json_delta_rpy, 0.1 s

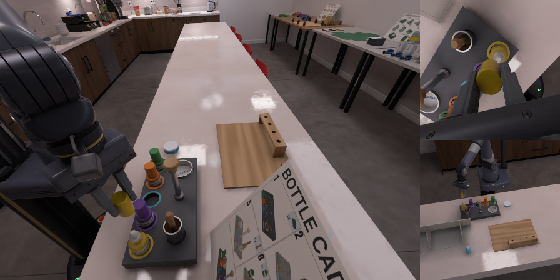R 363 -287 211, 14 -10 -99, -61 -80 0, 28. Base. Camera 527 -490 508, 2 77 -63, 100 -6 -4

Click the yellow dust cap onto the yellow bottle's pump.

{"arm": {"position": {"x": -2.6, "y": -1.9, "z": -18.3}, "grip": 0.00}}
